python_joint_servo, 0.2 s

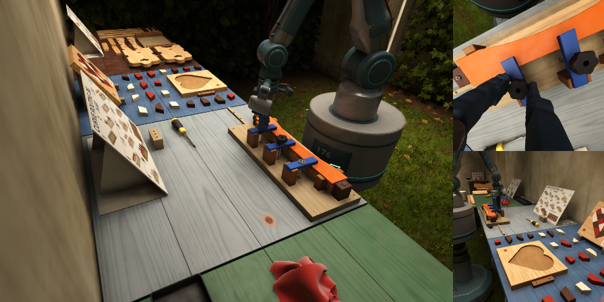R joints 35 17 138 -1 24 28, 318 -203 103, 0 -1 -100, 89 46 0, 35. Torso joints 173. Base. Camera 1054 260 597, -62 -53 -58, -66 75 3
arm.servo_j([0.611, 0.292, 2.417, -0.012, 0.424, 0.495])
arm.gripper.move(0.035)
torso.move(0.173)
base.move(0.000, 0.000, 0.000)

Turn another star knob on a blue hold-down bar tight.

arm.servo_j([0.614, 0.293, 2.407, -0.013, 0.436, 0.722])
arm.gripper.move(0.000)
